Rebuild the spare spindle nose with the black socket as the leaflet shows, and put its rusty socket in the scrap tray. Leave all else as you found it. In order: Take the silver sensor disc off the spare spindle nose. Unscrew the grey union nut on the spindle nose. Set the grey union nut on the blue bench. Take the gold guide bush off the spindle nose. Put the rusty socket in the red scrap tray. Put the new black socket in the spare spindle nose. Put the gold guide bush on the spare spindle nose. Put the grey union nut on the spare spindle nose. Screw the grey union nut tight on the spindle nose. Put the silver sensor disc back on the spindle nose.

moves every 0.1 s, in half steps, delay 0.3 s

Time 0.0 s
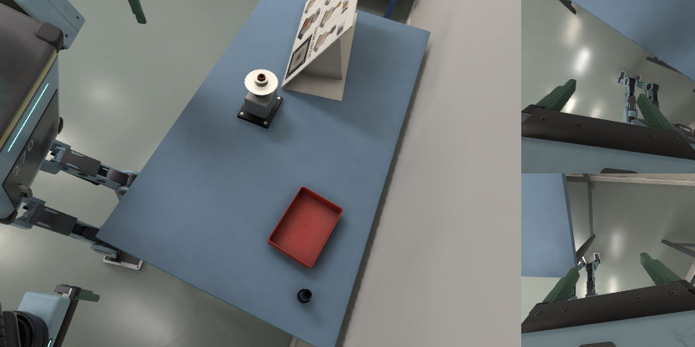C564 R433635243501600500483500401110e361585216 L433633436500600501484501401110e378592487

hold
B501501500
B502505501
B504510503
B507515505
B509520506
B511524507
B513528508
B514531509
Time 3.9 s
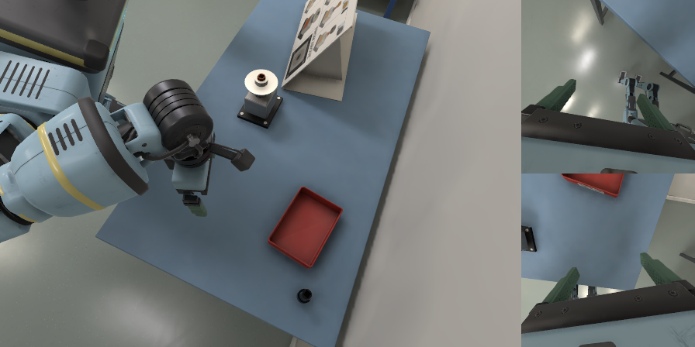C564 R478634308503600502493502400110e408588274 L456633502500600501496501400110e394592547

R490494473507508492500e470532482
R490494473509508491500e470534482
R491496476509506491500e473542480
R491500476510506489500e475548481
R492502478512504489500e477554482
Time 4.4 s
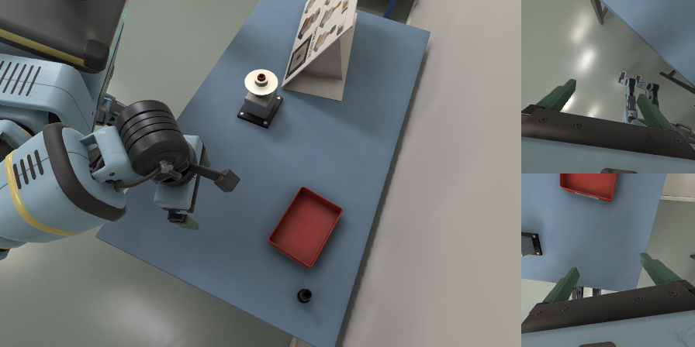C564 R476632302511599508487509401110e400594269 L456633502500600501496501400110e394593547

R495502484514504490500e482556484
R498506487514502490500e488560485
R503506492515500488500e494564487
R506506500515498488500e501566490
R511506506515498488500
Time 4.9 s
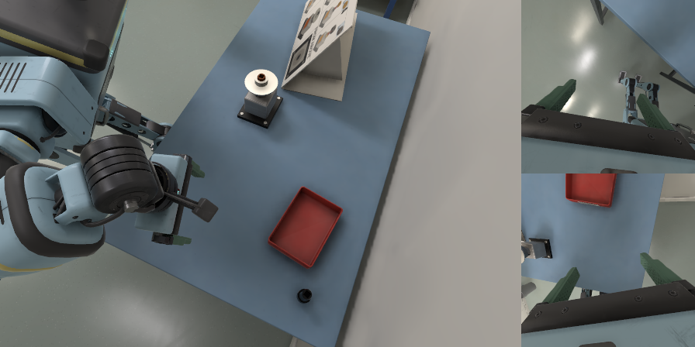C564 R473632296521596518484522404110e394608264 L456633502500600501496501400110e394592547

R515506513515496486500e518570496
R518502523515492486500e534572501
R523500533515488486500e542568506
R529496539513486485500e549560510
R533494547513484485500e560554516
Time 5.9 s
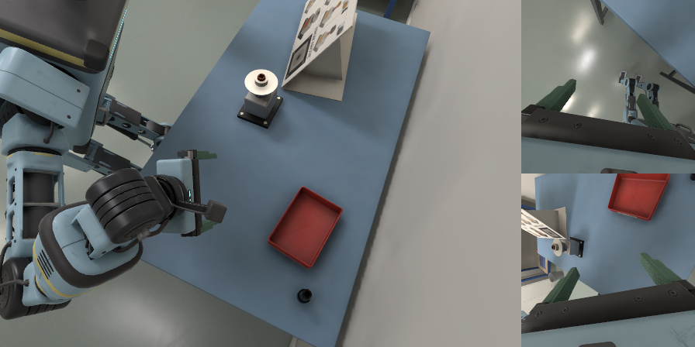C564 R484632308537580547508548413110e410642265 L456633502500600501496501400110e394592547

R532464599499470485500
R528468606496466486500e590484553
R529486609492460491500e583474555
R528506606489458496500e571474553
R524516599487460500500e563470552
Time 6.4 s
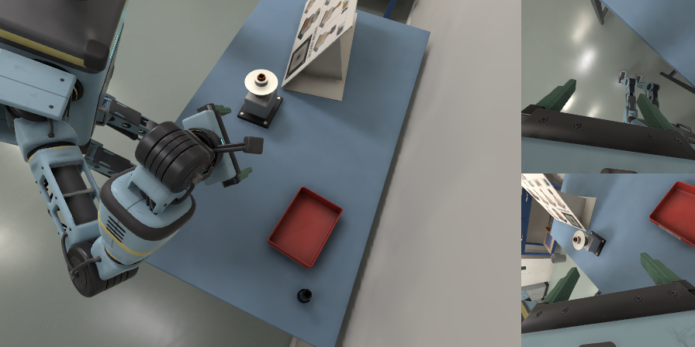C564 R494626332531575559537548420110e434645276 L456633502500600501496501400110e394592547

R520520593485462499500e556468552
R516520590484464499500e553464556
R513522587482466498500e546462553
R509522581482468498500e541458554
R505522573480470497500e535454552
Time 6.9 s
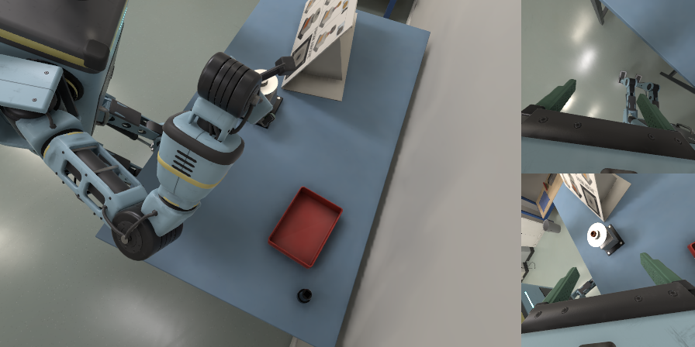C564 R501626360512580558566538435110e454637291 L456633502500600501496501400110e394592547

R506522565478472495500e531456552
R504522558478474495500e528456554
R504522552478476495500e520456547
R504522544478480495500e516458546
R504516537478482495500e513458544
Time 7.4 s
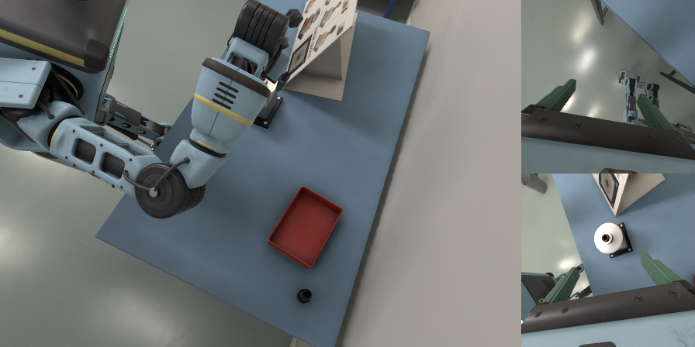C564 R503632381498590543584525451110e465626305 L456633502500600501496501400110e394592547

R504518531478482495500e511462542
R506516525480484496500e508464539 Le500502500
R506514519483486494500e504466533
R508512515483488494500e502466532
R507510511485490495500e503472530
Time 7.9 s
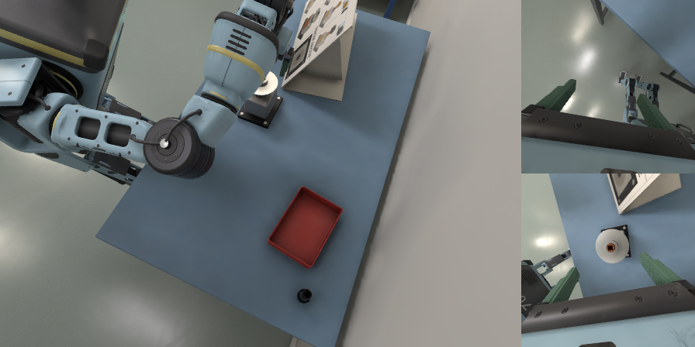C564 R504638392495597523593513465110e469615318 L456633502500600501496501400110e394592547

R506508508487492496500e503478528
R506506506487494496500e499478523
R504504506489496496500e499482521
R505502504492496497500
R504502501494496498500
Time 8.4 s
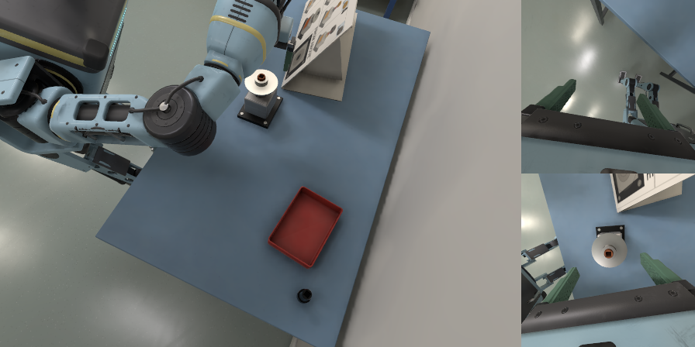C564 R506641396498600508596504474110e470607326 L456633502500600501496501400110e394592547

R502502501496498499500e498490506
R502500501
hold
hold
hold
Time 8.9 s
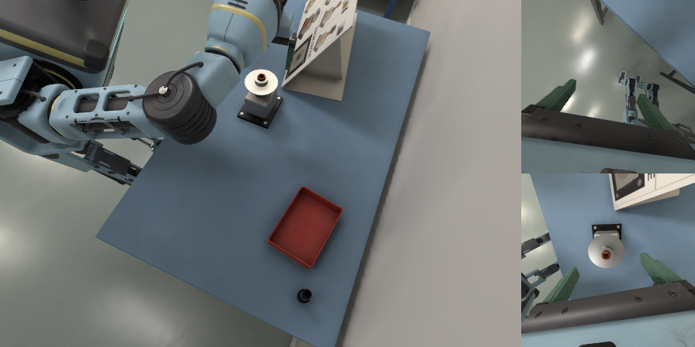C564 R507642397500600500597500477110e470604330 L456633502500600501496501400110e394592547

R500500500500510500460
R500502500500524500460
R501502498500542500461
R501504498498556499500
R498504499498570499500e496490499
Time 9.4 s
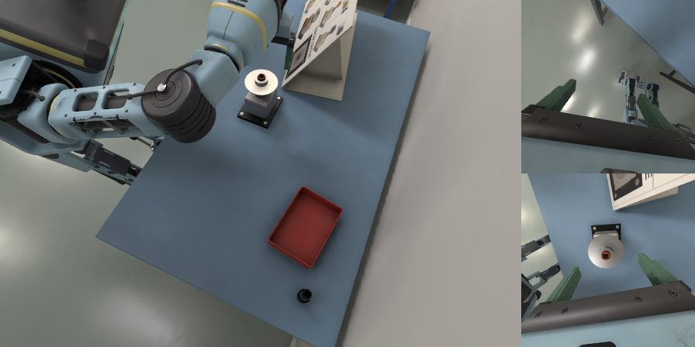C564 R507642397500600500596500472096e470603330 L456633502500600501496501400110e394592547

R498506499500578500500
R500506500500582500500
R500508500499582502500e496492499
R500512500500578500500e496488499
R500520500500566500500
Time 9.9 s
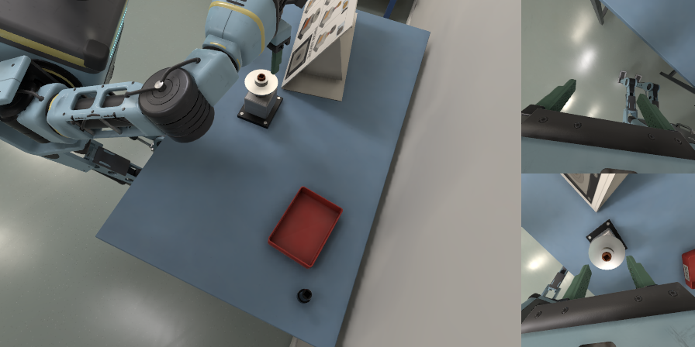C564 R507643397500600500563500423064e470602330 L456633502500600501496501400110e394592547

R500540500500540500500
R501556498
R501550498
R500532500
R497516501
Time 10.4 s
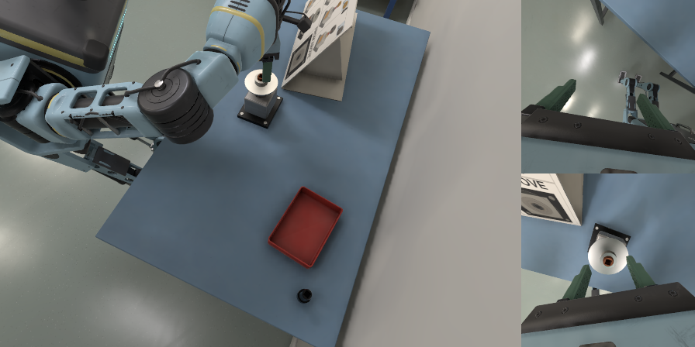C564 R507650397500600499513499401064e469602329 L456633502500600501496501400110e394592547

hold
hold
hold
R498506499
R496510501
R494512500
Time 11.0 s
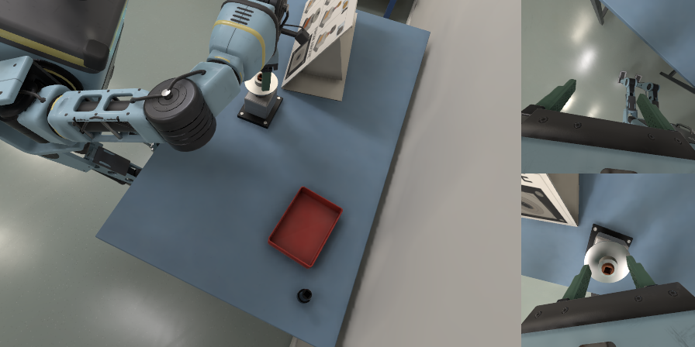C564 R507656396500600500514500401064e470606328 L456633502500600501496501400110e394592547

R494512500500500500482
hold
hold
hold
R500500500500500500484
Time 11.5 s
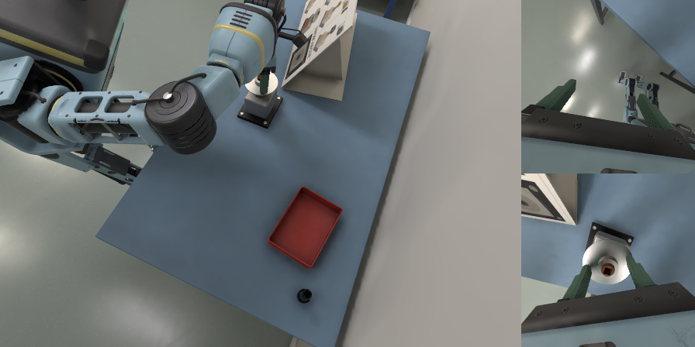C564 R506659397500600500514500401056e471607327 L456633502500600501496501400110e394592547

hold
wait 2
R500498500500500500493
R500486500
R500472500
R500452500500500500504e492472504
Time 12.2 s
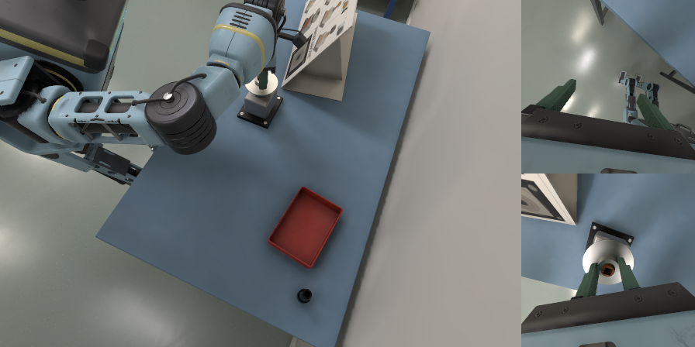C564 R506659397500600500514500401035e471607327 L456633502500600501496501400110e394592547

R499438497500502500500e490462505
R495438490500512500500
R490452480500526500500
R484482461500546500500
R478510446500562500500
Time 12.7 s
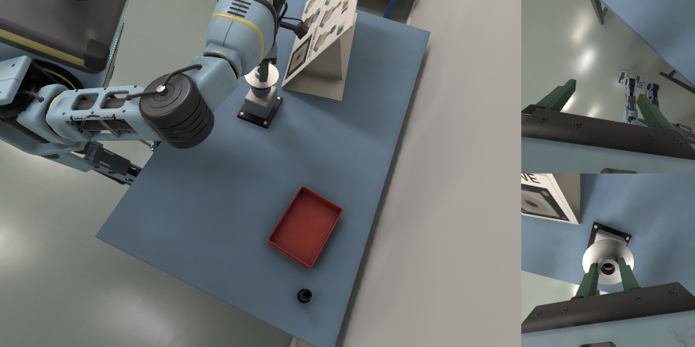C564 R506650396500600500513500401035e469602328 L456633502500600501496501400110e394592547

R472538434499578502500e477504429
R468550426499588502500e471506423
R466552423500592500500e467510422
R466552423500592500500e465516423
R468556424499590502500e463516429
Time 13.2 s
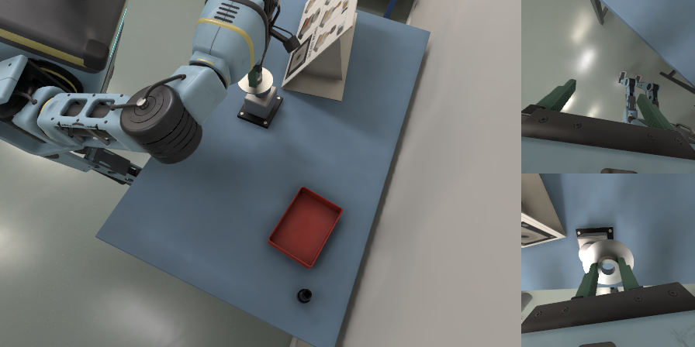C564 R501648385500600500467500406035e465599317 L456633502500600501496501400110e394592547

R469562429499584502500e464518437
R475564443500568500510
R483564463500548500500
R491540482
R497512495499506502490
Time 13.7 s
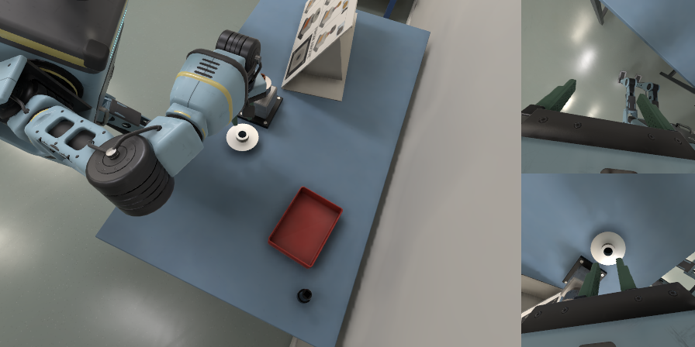C564 R492663365500600500408500461029e455603297 L456633502500600501496501400110e394592547

hold
hold
R500500500500500500500
hold
R500500500500500500540
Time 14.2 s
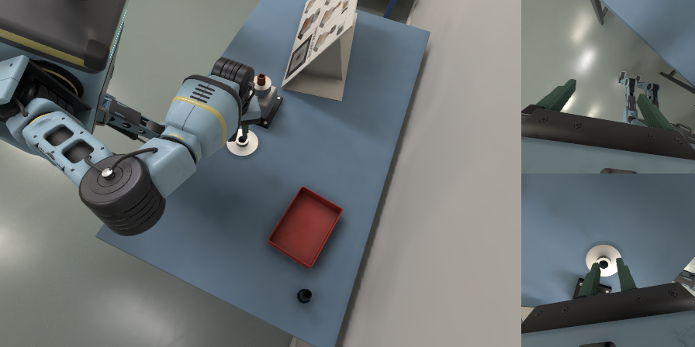C564 R490672360500600500402500482030e453607292 L456633502500600501496501400110e394592547

R504496508500500500540
R508490520500502500538
R518478542500504500500
R528468562500508500500
R534460577500510500500
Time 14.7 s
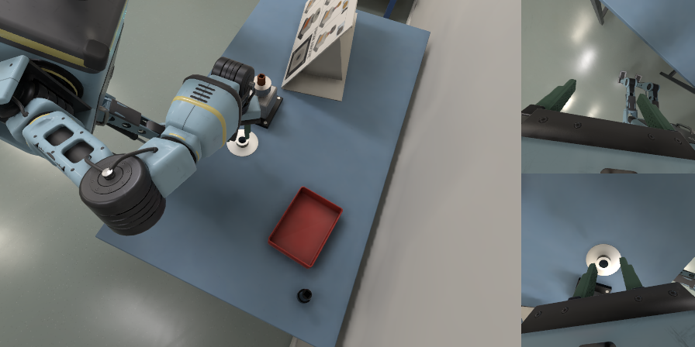C564 R490671360500600500402500482048e453607293 L456633502500600501496501400110e394592547

R535456583500510500500e537472580
R536454588500508500500e534468589
R537456586501508498500e530476588
R533466578501508498500
R528484566501508498500
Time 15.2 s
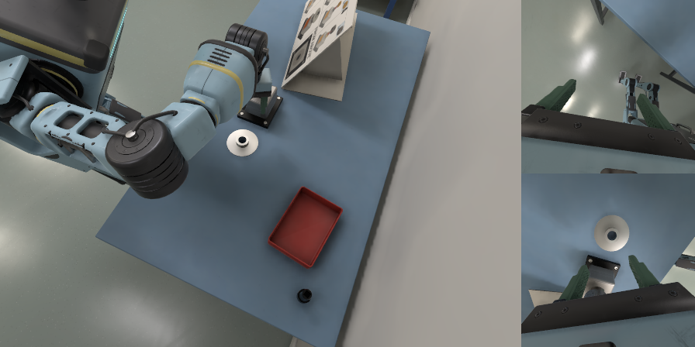C564 R497663377499600500401499489072e462602308 L456633502500600501496501400110e394592547

R520516542500506500500
R509544522
R504552508
R501540503
R500520500
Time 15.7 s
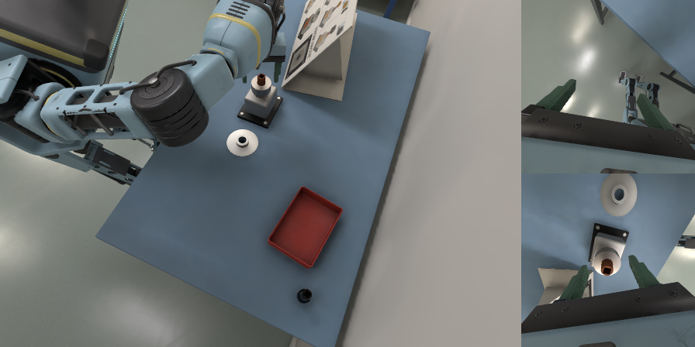C564 R505657396500600500400500496072e468600327 L456633503500600501496501400110e394592547

R500506500
hold
hold
R500500500500500500492
hold
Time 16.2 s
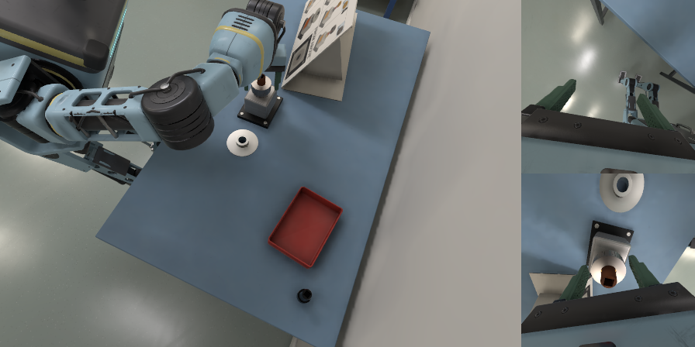C564 R506665397500600500400500496072e470604328 L456633502500600501496501400110e394592547

hold
R501500498
R501500498500500500482
hold
hold
hold
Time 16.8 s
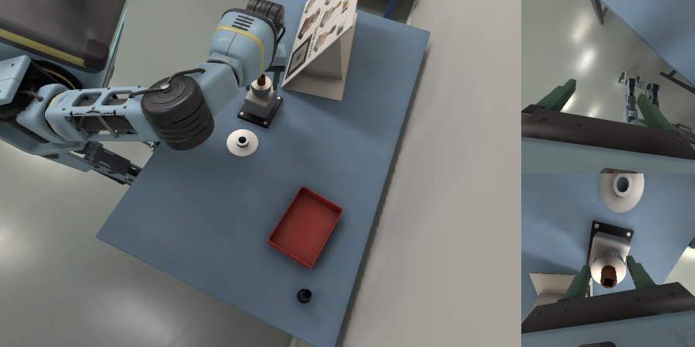C564 R506665397500600500400500496064e470604328 L456633502500600501496501400110e394592547

R500500500500484500500
R500500500501444498500e502504501
R500500500501408498500
R500500500500394500500e503510499
R500500500500392500500
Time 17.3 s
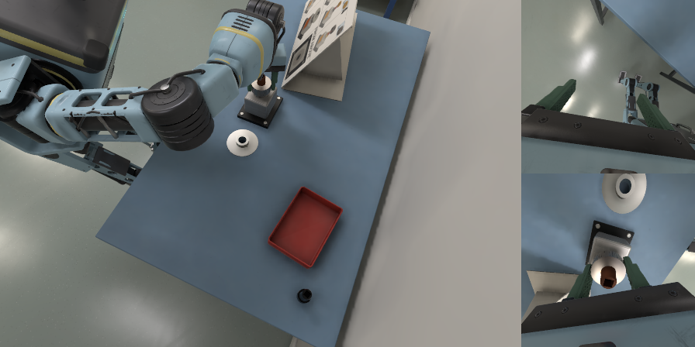C564 R506665396500600500401500487054e470604328 L456633502500600501496501400110e394592547

R500500500500392500500
R500500500502392501500e503516497
R498500499502392501500
R498500499503392499500e501508496
R498500499503392499500
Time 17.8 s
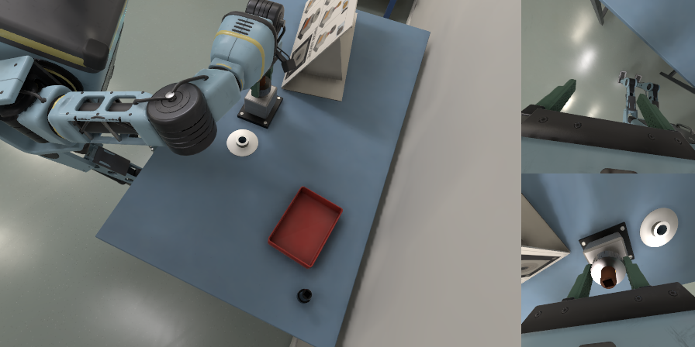C564 R506665397500600500456500410054e471608327 L456633502500600501496501400110e394592547

R499500497502392501500
R499500497502392501500e501510496
R499500497502392501500
R499500497502392501500
R499500497502394501500e501510496
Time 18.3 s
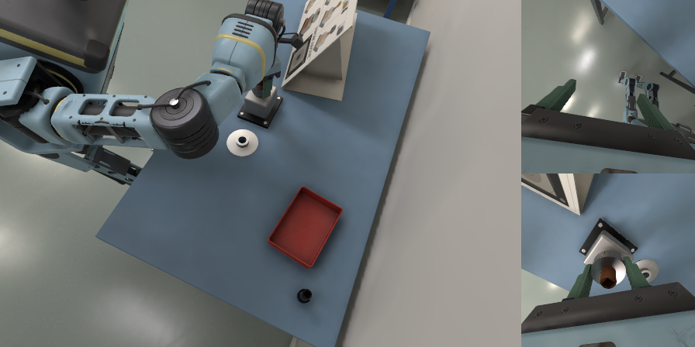C564 R506665397500600499551499414054e471611327 L456633503500600501496501400110e394592547

R499500496502394501500
R499500496502392501500
R501500496500392500500e501508496
R501500496500392500500
R501500496500392500500
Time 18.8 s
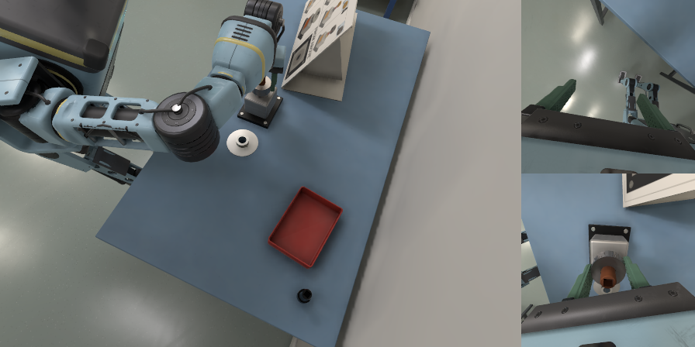C564 R506665397501600500600499497054e472613327 L456633503500600501496501400110e394592547

R501500496500392500500e501508498
R501500496500394500500
R503500497500394500490e500502500
R503500497500392500500
R503500497500392500500
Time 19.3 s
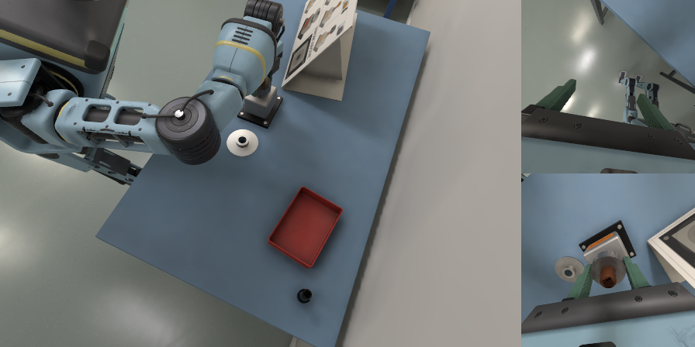C564 R506665397500600500557500582054e472616327 L456633502500600501496501400110e394593547

R503500497500392500500e500504500
R503500499503392499500
R503500499502394501500
R503500499502410501510
R503500499502452501508
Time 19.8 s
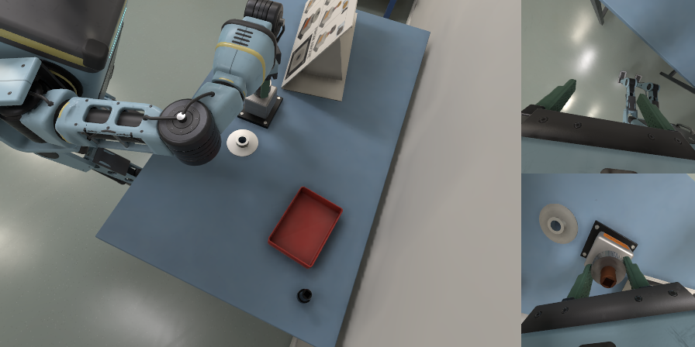C564 R505665397500600499461501592054e472618327 L456633502500600501496501400110e394592547

hold
hold
R499500502500520500500e499494497
R499500502500560500500
R500500500500592500500e499492497
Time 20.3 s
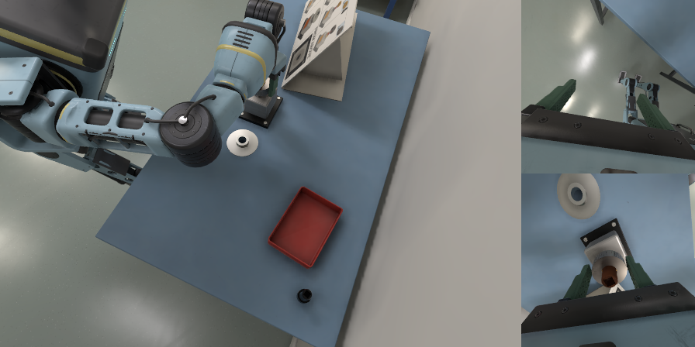C564 R506665396500600500421500562062e473619327 L456633502500600501496501400110e394592547

R500498500500608500500
R500500500500612500500
R500500500500612500500e498488499
R500502500499612502500
R500500500499612502500
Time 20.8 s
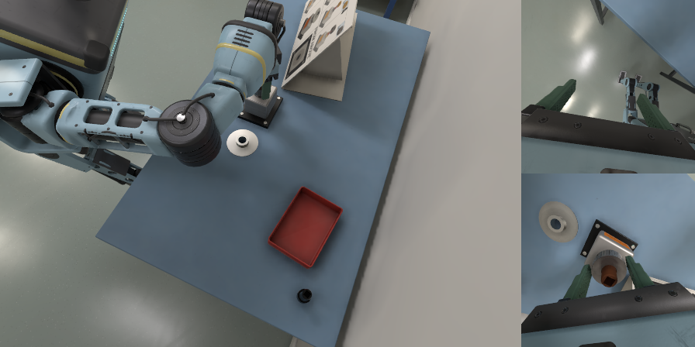C564 R506665396500600500480500598062e472618327 L456633502500600501496501400110e394593547

R500504500497614501500e499492502
R500498500498614499500
R500498500500612500500
R500498500500612500500e499490497
R500500500499612502500
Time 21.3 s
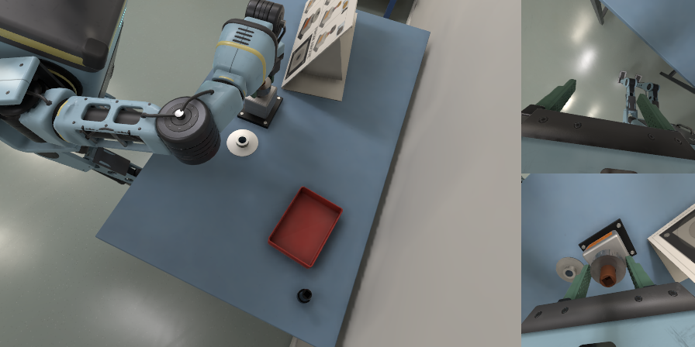C564 R506665396500600500574500567062e472616327 L456633502500600501496501400110e394592547

R499500502499612502500
R500500500500614500500e497486501
R500500500498614499500
R500500500498612499500
R500500500500612500500
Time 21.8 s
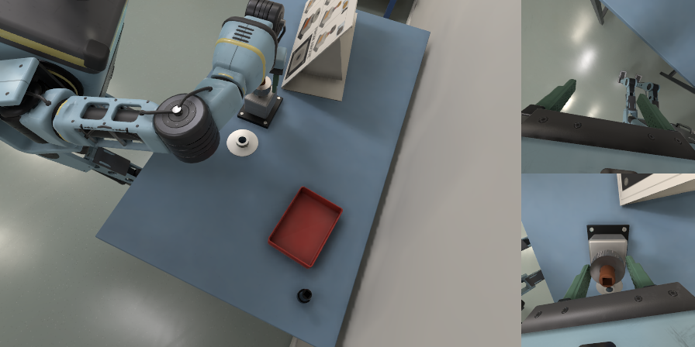C564 R506665397500600500595500470062e472614327 L456633502500600501496501400110e394592547

R500500500500612500500e497486501
R501500498499612502500
R500500500500612500500
R500500500500614500500e496486499
R500500500500614500500
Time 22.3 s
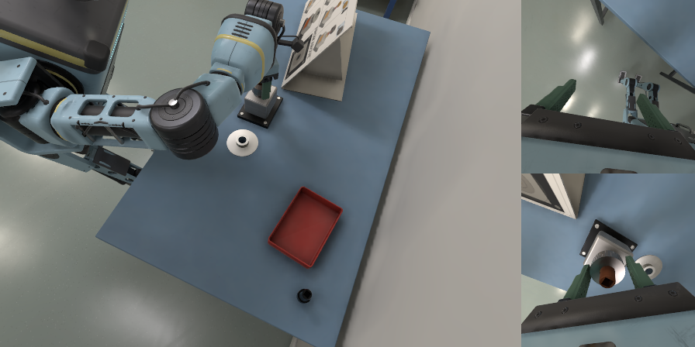C564 R506665396500600500522499402062e471611327 L456633502500600501496501400110e394593547

R500500500500612500500e496482501
R500500500500594500500
R500498500500552500500
hold
R500500500500502500500
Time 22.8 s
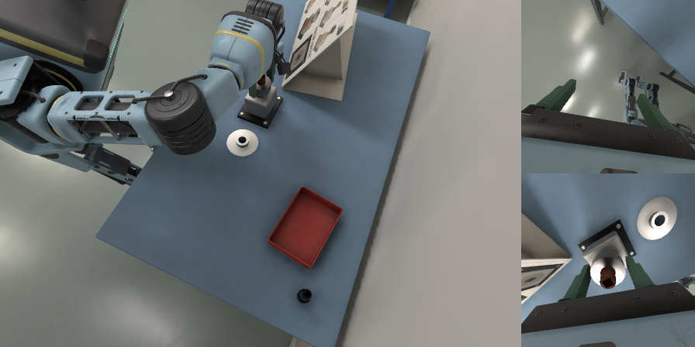C564 R506665396500600500427500431062e471607327 L456633502500600501496501400110e394592547

hold
hold
R500500500500498500484
hold
R500500500500496500500
R500500500500490500500
